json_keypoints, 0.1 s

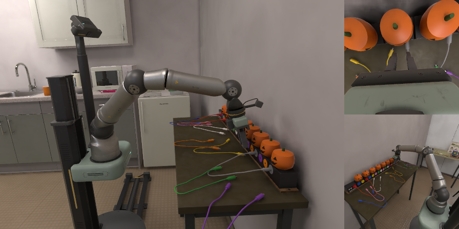R 682 -246 77, 25 -1 -97, -6 -100 0, 25. Base. Camera 403 -1018 418, 0 97 -26, 100 -1 -5
{"arm": {"points": [652.1, -244.2, 192.6, 683.7, -223.1, 76.5, 681.1, -268.4, 76.5]}, "base": [0.0, 0.0, 0.000]}

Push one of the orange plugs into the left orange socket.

{"arm": {"points": [610.5, -193.4, 193.0, 645.1, -176.8, 77.0, 636.7, -221.4, 77.0]}}
